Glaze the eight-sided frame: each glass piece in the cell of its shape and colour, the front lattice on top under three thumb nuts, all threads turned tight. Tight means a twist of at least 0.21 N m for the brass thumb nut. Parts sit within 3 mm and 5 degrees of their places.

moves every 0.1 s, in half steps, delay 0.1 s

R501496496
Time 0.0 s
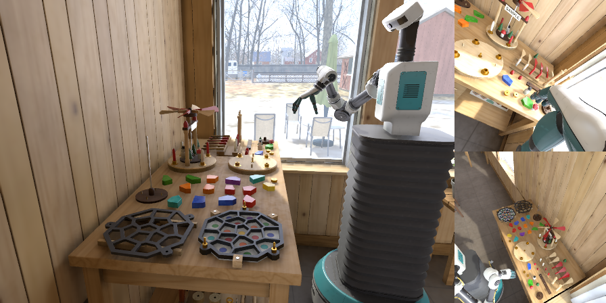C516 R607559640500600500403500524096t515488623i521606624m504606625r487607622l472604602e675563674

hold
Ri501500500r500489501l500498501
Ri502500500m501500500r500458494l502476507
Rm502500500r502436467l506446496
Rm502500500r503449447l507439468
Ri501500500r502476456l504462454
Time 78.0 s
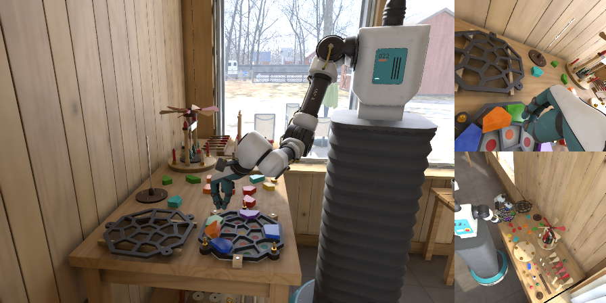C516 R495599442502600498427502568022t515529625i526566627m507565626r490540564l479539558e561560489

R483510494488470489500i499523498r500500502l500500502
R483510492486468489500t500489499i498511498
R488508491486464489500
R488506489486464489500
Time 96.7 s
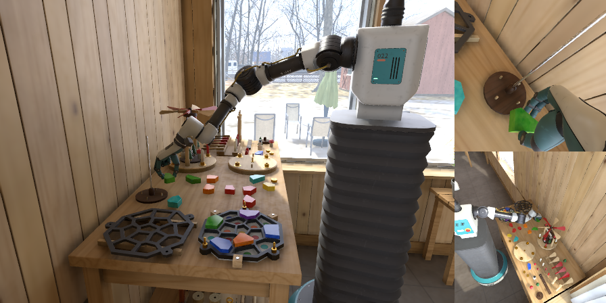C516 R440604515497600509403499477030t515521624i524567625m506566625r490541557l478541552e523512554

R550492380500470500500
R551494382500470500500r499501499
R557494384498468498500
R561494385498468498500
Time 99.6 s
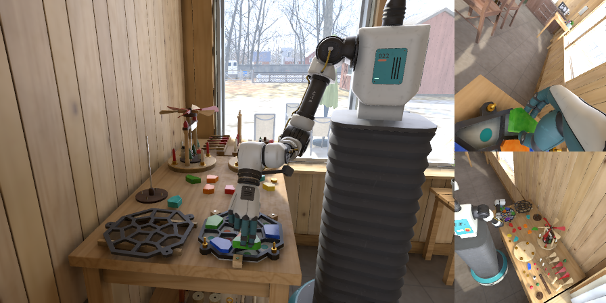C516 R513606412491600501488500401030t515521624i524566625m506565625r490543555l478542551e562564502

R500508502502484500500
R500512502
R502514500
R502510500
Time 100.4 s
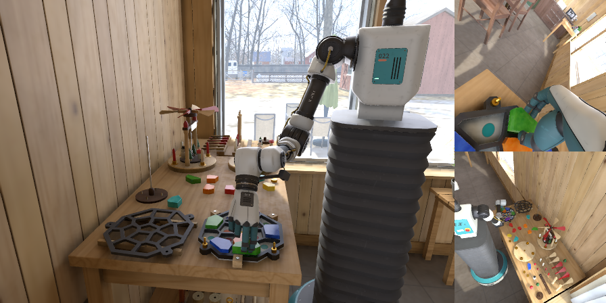C516 R512611412491600502495501400030t516521624i524566625m506565625r490543555l478542551e561563501

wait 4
R502498502
R501498504
hold
R502498502
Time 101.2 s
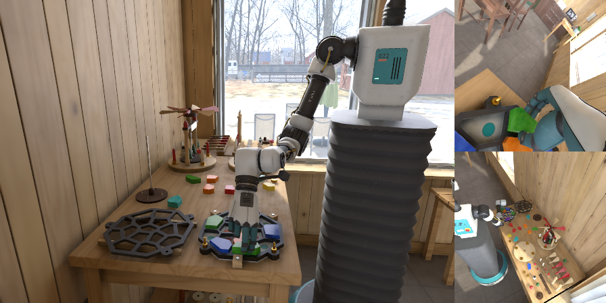C516 R512611412491600501495501400029t516521624i524566625m506565625r490543555l478542551e561563501

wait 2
Rt500510498i499495499m500496498
Rt500502500i500499500m500499500
Rt500498500i500501500m500501500
R502494500t500496500i500503500m500503500
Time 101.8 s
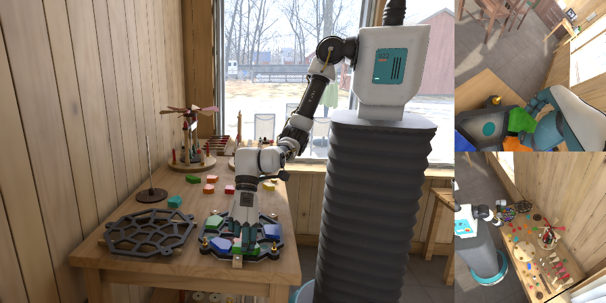C516 R512611412491600502495501400031t516521624i524568626m506566625r490543555l478542551e561563501

R502484502t500493500i500508500m500508500r500499501l500500501
R503470507500502500500t500483500i500518500m500519500r500498504l500498504
R504454526498510498500t500488500i500514500m500515500l500499503
R507448549498520498500t499495500m500509500r500498506l501498505
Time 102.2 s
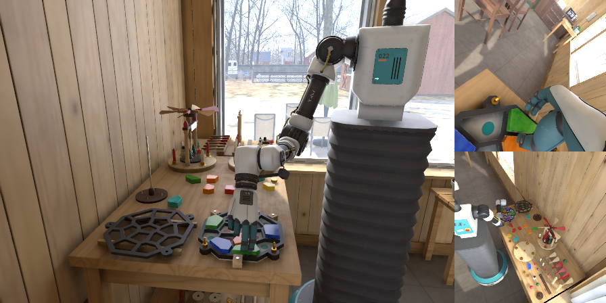C516 R512608413491600502494501400055t516510625i524581626m506580625r490542558l478541553e560563503

R509458578498530498500i500501500r500500504l500500503
R509474594498536498500r500500503l500500503
R511486605499540496500t500501500r500500502l500500502
R511492603499540496500r500500502
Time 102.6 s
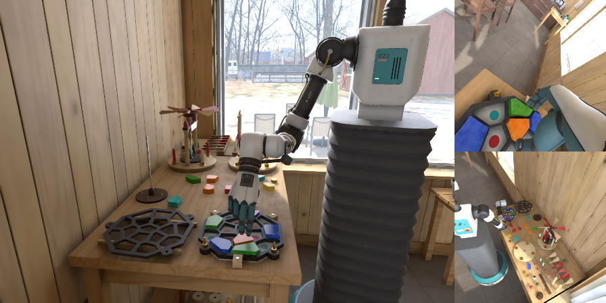C516 R513601428493600502474500403061t515509625i524584626m506584625r490541563l478540557e559563523

R511496603500540498500r500500502l501500501
R511498603500540498500r500500502l501500501
R511498603498540498500
R511498603498540498500
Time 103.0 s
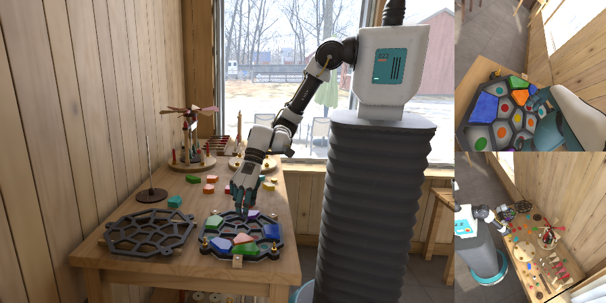C516 R515601448496600503450500413060t515509624i524584626m506584625r490541565l479540559e557557545

R511498603498540498500l500499501
R512500601498540498500
R510502601498542498500
R510504599498540498500
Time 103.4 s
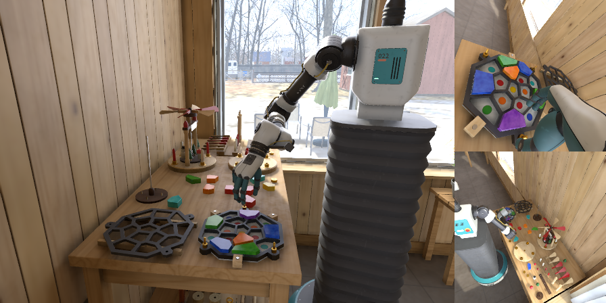C516 R517601468498600502429500429060t515509624i524584626m506584625r490541566l479539560e552541564

R510514591498536498500
R510526574498530498500
R505532548498522498500
R503530523498512500500
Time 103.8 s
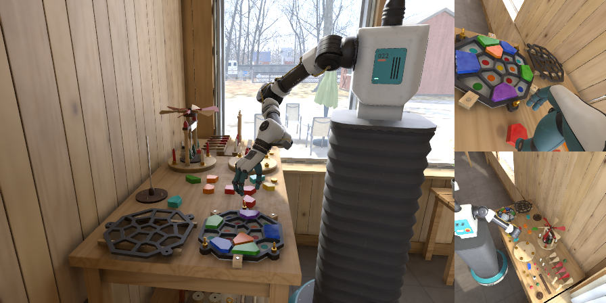C516 R519604485499600501415500447060t515509624i524584626m506584625r490541566l478539560e550529573

R503518505498504500500
R502508498
hold
hold
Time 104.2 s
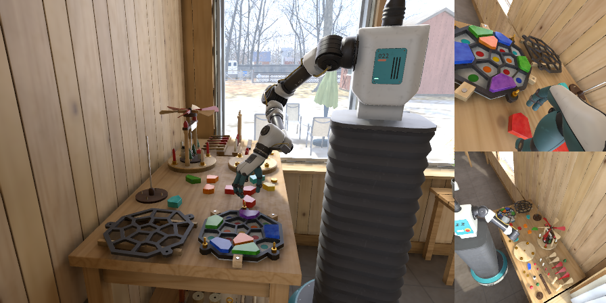C516 R519608486500600500414500449060t515509624i524584626m506584625r490541566l478539560e554532574

hold
hold
R499498494
hold
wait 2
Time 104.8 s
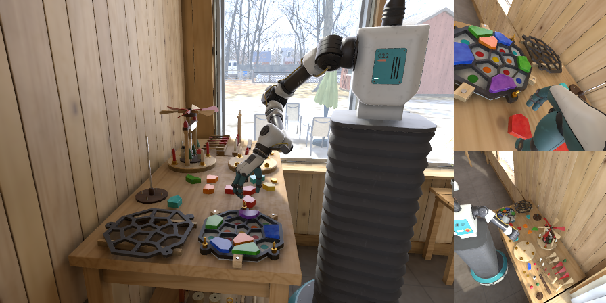C516 R519608486500600500414500449060t515509624i524584626m506584625r490541566l478539560e554532573

R500516498t500505500i500496500m500495500
R500530498
R500534498500498500500i500496500m500495500
R500526498t500504500i500495500m500495500
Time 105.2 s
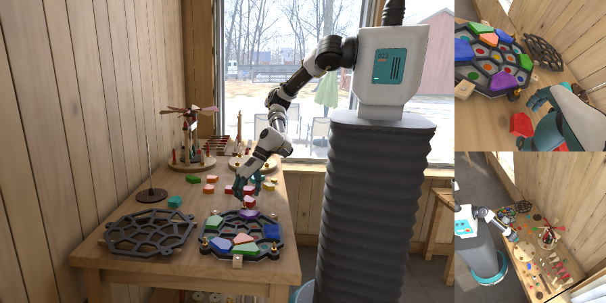C516 R518612486500600500414500449053t515513625i524581626m506580625r490541566l478539560e557536573

R500516498t500504500i500495500m500495500
Rt500504500i500494500m500495500
Rt500504500i500494500m500495500
Rt500504500i500494500m500495500
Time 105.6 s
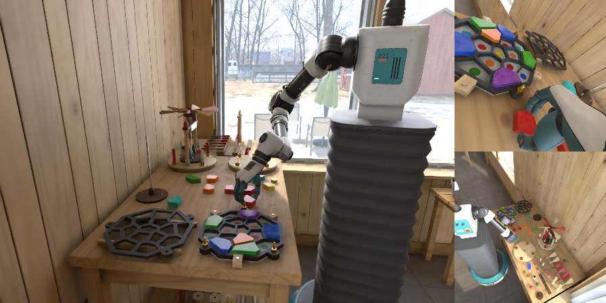C516 R518615486500600500414500449041t515517625i524574626m506573625r490541566l478539560e561540572

Rt500504500i500494500m500495500
Rt500499500i500498500m500495500
Rt500501500i500497500m500499500
Rt501508499i499495499m500498499l500500499
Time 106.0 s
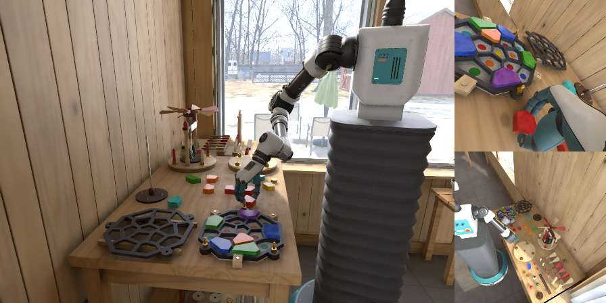C516 R518615486500600500414500449038t515517625i524571626m506569626r490541566l478539560e561540572

Rt501515497i499493498m500497498r500500497l501500497
Rt501518497i499492498m500495498
Rt501516497m500494498r500500497l501501497
R503490497t501516497i499490498m500493498r500500497l501501497
R505476497
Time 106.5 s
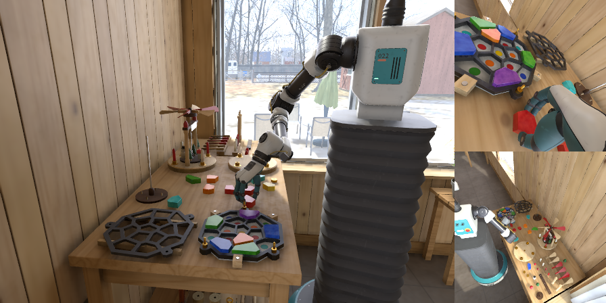C516 R518615486500600500414500449035t515520624i524570626m506570625r490541563l479539556e561539572

R515458495500496500500t502516497r500500497l500500498
R534442493500488500500r500500497l500500498
R561438491502480500500
R589442489502470500500r500501497l500501498
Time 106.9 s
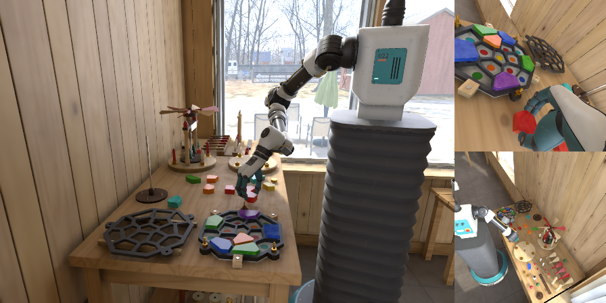C516 R521608486500600500416500446035t515520624i524570626m507569625r490541559l479540554e556533574

R602454486500464500500
R602466484500460500500
R585476478500458500500
R560484472500458500500r499501499l500501499
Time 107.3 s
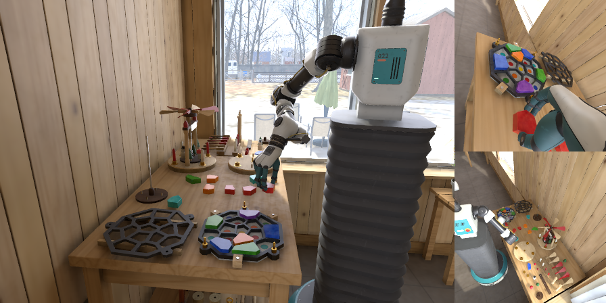C516 R540599484499600500432499427035t515519624i524570626m507569625r490541557l479541552e573536580

R530490466500458498500
R506494462500458498500
R487498458500458500500
R472504459500458500500
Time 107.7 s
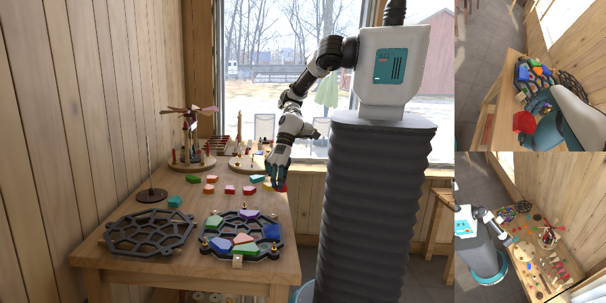C516 R545597478500600500454500411035t515519624i524570626m507569625r490542556l478542551e565535578

R459506454500458500500
R447508451500460500500
R440508449500460500500
R433510450502460500500
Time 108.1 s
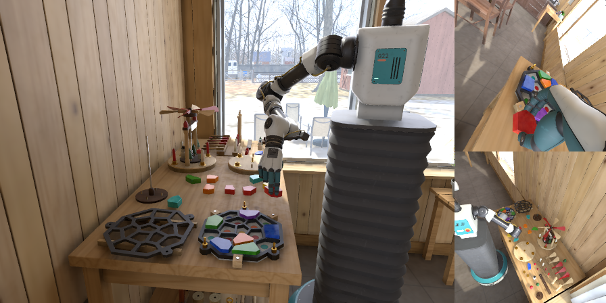C516 R537599470500600500480500402035t515519624i524570626m507569625r490542556l478542551e540524568

R428510449502460500500
R426510448500460500500
R426510448500460500500
R429510449500458500500
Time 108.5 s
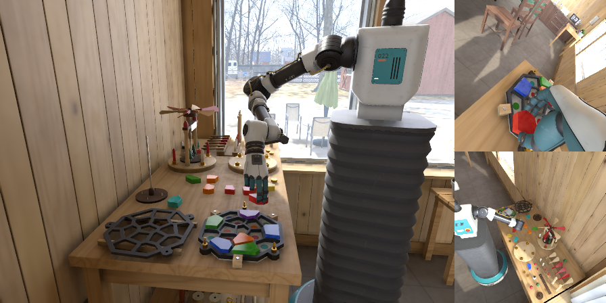C516 R524601462500600501503501400035t515519624i524570626m507569625r490542556l478542551e532523560

R435510452500460500500
R444510457498462500500
R457514466498470500500
R471518475498480500500
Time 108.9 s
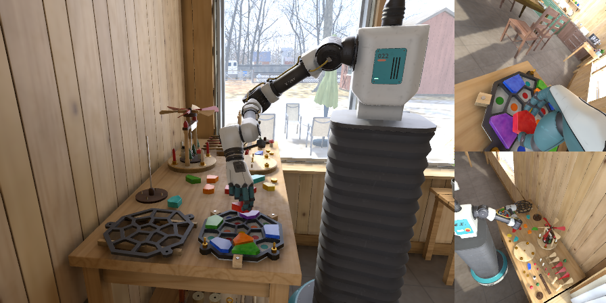C516 R510604453500600500531500405035t515519624i524570626m507569625r490542556l478542551e532537544

R487516487500490502500
R497508495
hold
hold
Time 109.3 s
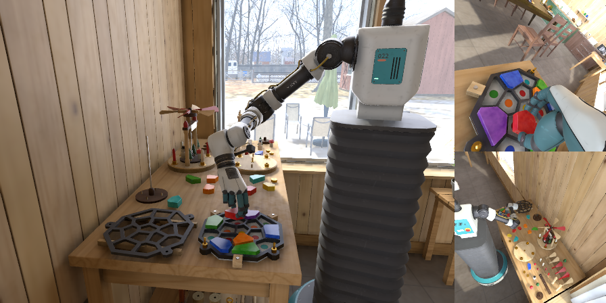C516 R507607450500600500537500407035t515519624i524570626m507569625r490542556l478542551e534541540

R502498500500500500500
hold
R502502500t503516497r500501500
R502512500498500502500
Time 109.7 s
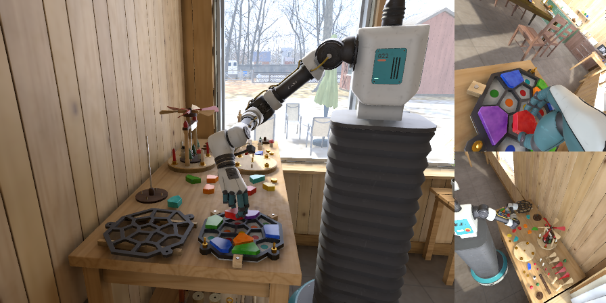C516 R507607450500600500537500407035t515519624i524570626m507569625r490542556l478542551e534541540

R504518501497500503500
R504518501
R504512499
R502510498
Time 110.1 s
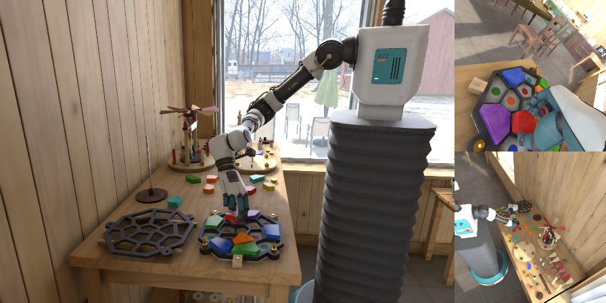C516 R507610451498600498537499407035t516519625i524570626m507569625r490543556l478542551e536543540

R500510498
R500508500
R502504500
hold
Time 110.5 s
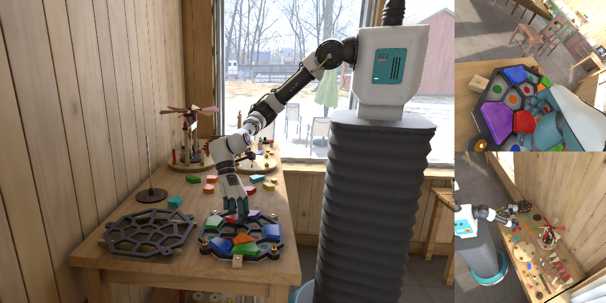C516 R507613451498600498537499407035t516519625i524570626m507569625r490543556l478542551e537545539

hold
R502498498
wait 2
Rt501512498i499493499m499496499
Rt500504500i500498500m500499500
Rt500499500i500501500m500501500
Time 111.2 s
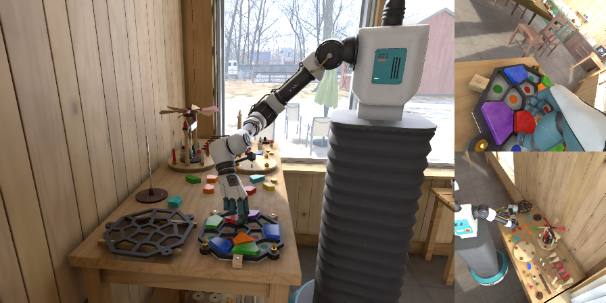C516 R507613451498600498537499407036t516519625i524570626m506569625r490543556l478542551e537545539

R502496500t500497500i500503500m500503500
R502484500t500496500i500506500m500505500
R499470504500496500500t500487499i500517499m500515500r500499502l500499504
R491460523500488500500t500492499i500513499m500513500r500498506l500499503
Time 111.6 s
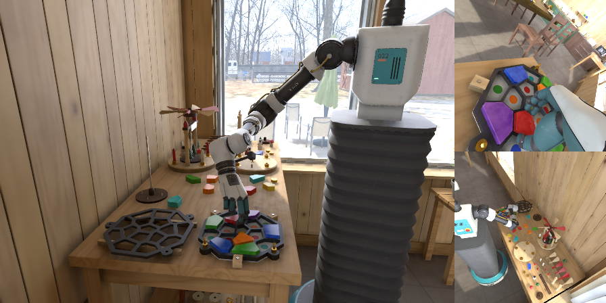C516 R507612451498600498537499407044t516515625i524575626m506573625r490543556l478542551e537545539

R481462547500476500500t500495500i499508500r500499504l501498506
R472474570502468498500i499501500l500499503
R467484581502462498500t500501500r500500502l500500503
R466492587502460498500i500499500l500500502
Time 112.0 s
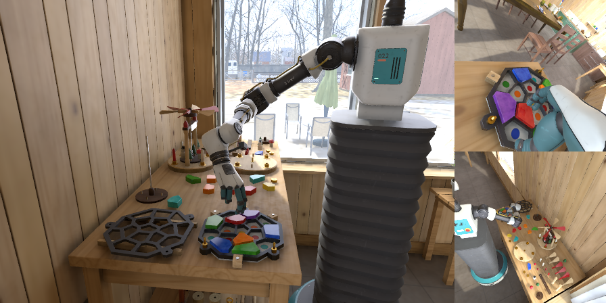C516 R502606462499600499554500416062t515508625i523585625m506585625r490541561l478540557e527529545

R466494587500458500500r500500502
R466496585500458500500r500500502
R466496585500458500500r500500502l501500501
R466496585502458498500r500500502
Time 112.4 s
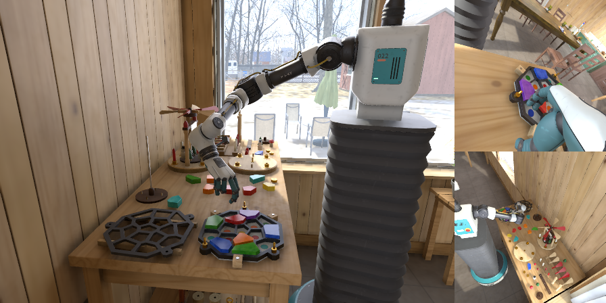C516 R496606479499600498575499433061t516509624i524585626m506585625r490541564l478540558e522520546

R466496587502458498500
R466496585502458500500r500499501
R468496587502458500500r500499501
R468496585502458500500
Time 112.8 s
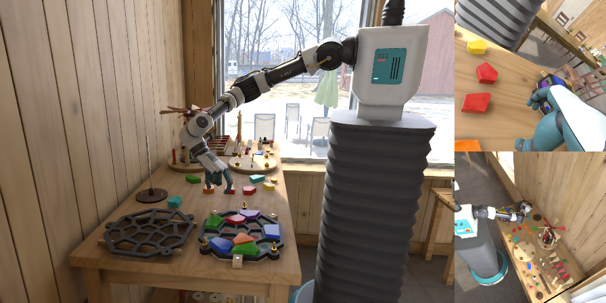C516 R489606493500600499588500453061t516509624i524585626m506585625r490541565l479540559e521520545

R468496585502458500500
R470498577502462500500
R474500568502468500500
R483506547502476500500
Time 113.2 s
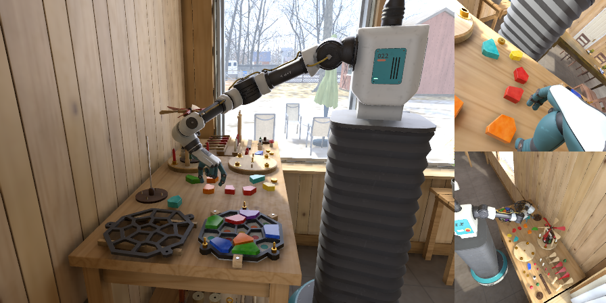C516 R482606510500600499598499480061t516509624i524585626m506585625r490540566l479540559e522522542

R491510531502484500500
R499508514
hold
hold
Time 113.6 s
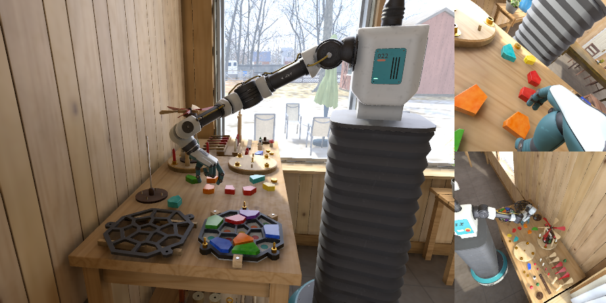C516 R481608514501600500599499487061t516509624i524585626m506585625r490540566l479540559e522525539

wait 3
R506494499
hold
hold
R504494501
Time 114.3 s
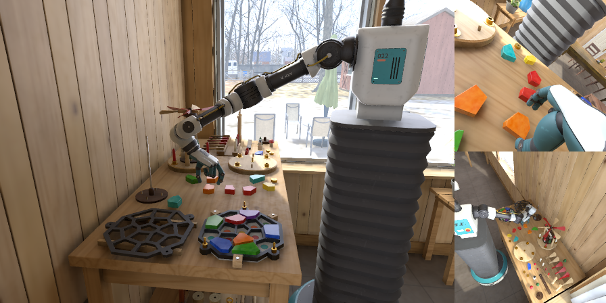C516 R481608514500600500599500487061t516509624i524585626m506585625r490540566l479540559e522525540

hold
hold
R504510501t499506500i500496500m500495500
R503526503
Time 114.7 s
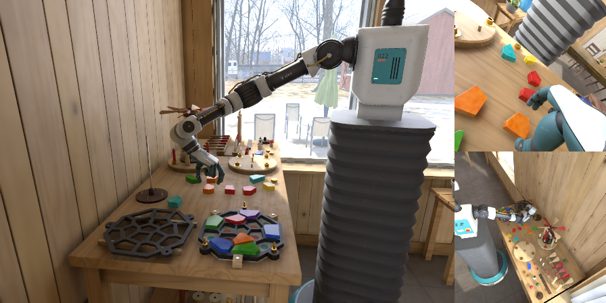C516 R481608514500600500599500487061t516509624i524585626m506585625r490540566l479540559e522525540

R506532501i500496500m500495500
R506524499t500504500i500495500m500495500
R506512499t500504500i500495500m500495500
R504504499i500495500m500495500
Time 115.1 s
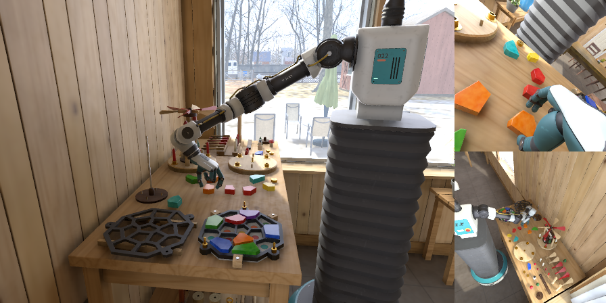C516 R481614515500600500599499486048t515515624i524579626m506578625r490540566l479540559e524530535

Rt500504500i500494500m500495500
Ri500494500m500495500
Rt500504500i500494500m500495500
Rt500499500i500494500m500500499
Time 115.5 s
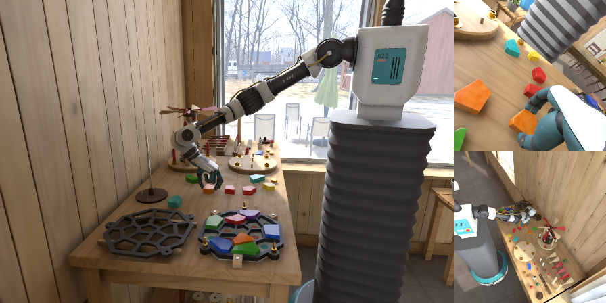C516 R481615515500600500599500487039t515518624i524572626m506573626r490540566l479540559e524531535

Rt500501500i500499500m500499500
Rt501507499i500497499m500497499r500500499
Rt501514498i499496499m500494499r500500497l500500497
R504488499t501516497i499493498m500493498
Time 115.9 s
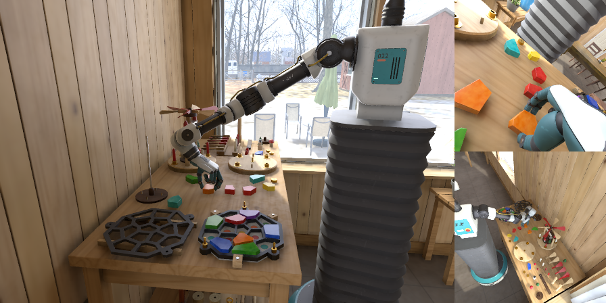C516 R481614515500600500599500487039t515518624i524570626m506572625r490540566l479540559e524531535

R504472499r500500497
R505456489500506502500t501515497i499492498m500492498r500500497l501501498
R509446469500518502500l501501498
R513450450500530500500r500500497l501501498
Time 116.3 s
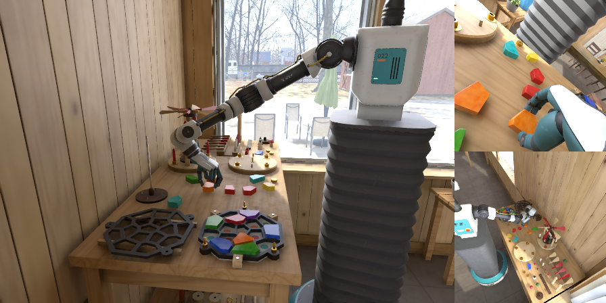C516 R481610513500600500599500484036t515520624i524570625m507572625r490540561l479540555e522525540

R517464434500538500500
R517478426500542500500r500501497l500500498
R516488422500542500500
R513492423498542500500
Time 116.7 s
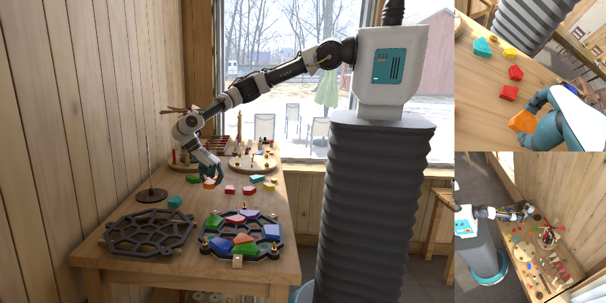C516 R484604501499600501592501461036t515519624i524570625m507572625r490541559l479541553e521519543

R515496425498544500500r500501498l500501498
R518496430498544500500
R518494437500544500500
R520494441500544500500r499502499
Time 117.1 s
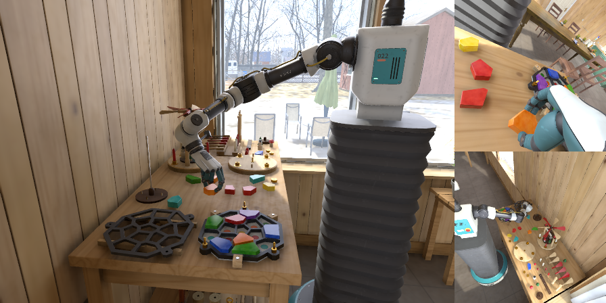C516 R486604487500600500577500437036t515519624i524570625m507572625r490542556l478542551e521519544

R519494443500544502500
R522496448498542502500
R523496452498542500500
R526496459500544500500
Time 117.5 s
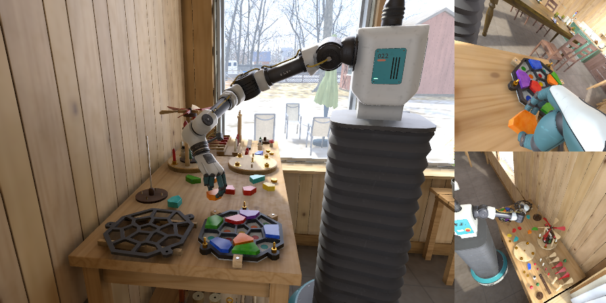C516 R489604478500600500559500420036t515520624i524570625m507572625r490543556l478542551e521517546

R525496463500544500500
R526496467500544502500
R527498469500544502500
R529498472500544502500
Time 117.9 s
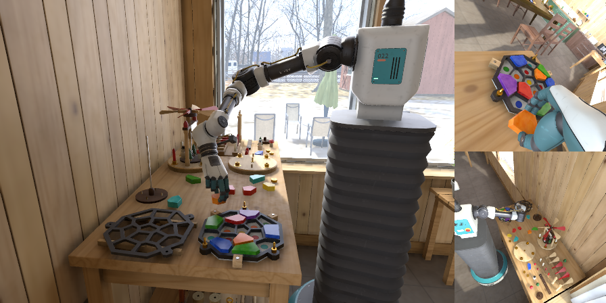C516 R494604470500600500531500405036t515520624i524570625m507572625r490543556l478542551e520511549

R531496472500542500500
R531496472498542500500
R531496472498542500500
R530498474498542500500
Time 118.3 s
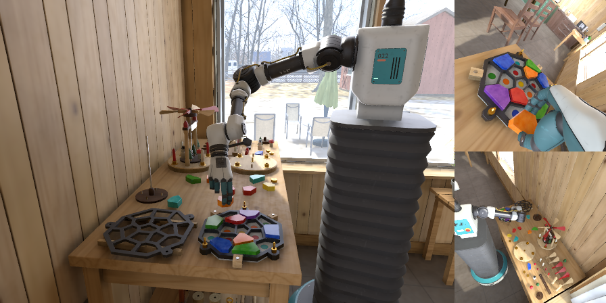C516 R498604466500600501508501400036t515520624i524570625m507572625r490543556l478542551e522512552

R529496474500542500500
R529496474500544502500
R529496472500544502500
R529498472500546502500
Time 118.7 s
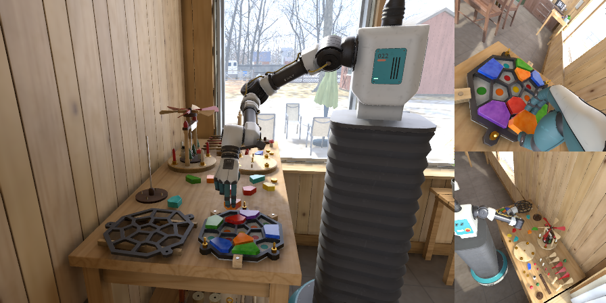C516 R504604461500600500480500402036t515519624i524570625m507572625r490543556l478542551e531526556

R529498474500544500500
R529498474500544500500
R529498474500542500500
R529498472500544502500
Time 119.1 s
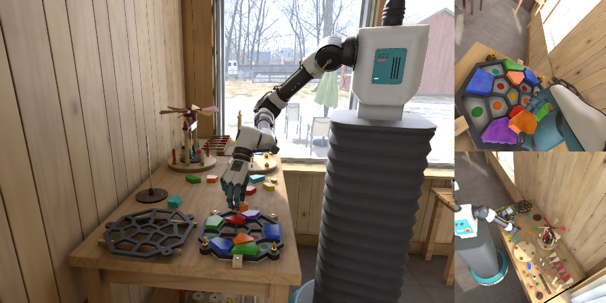C516 R509604456500600500449500414036t515520624i524570625m507572625r490543556l478542551e549548552

R529498472502542502500
R529498472502544500500
R529498472502542500500
R529498474500542500500m499491497
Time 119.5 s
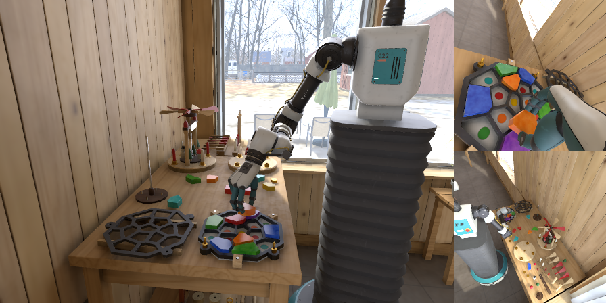C516 R514604452500600500430500429036t515519624i524570625m507572625r490543556l478542551e562560543

R526500475500538500500
R521502480500530500500
R516508485500522500500
R510510492502514502500
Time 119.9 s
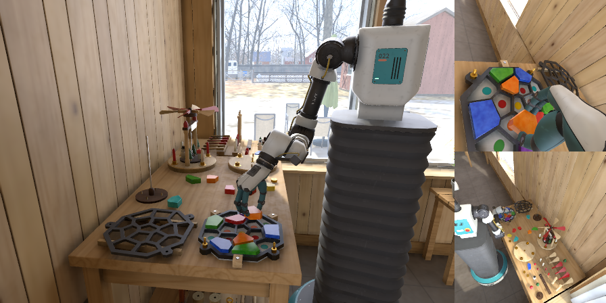C516 R519605447500600500414500448036t515519624i523570625m506571625r490543556l478542551e576568531

hold
R502500498
R502498498
hold
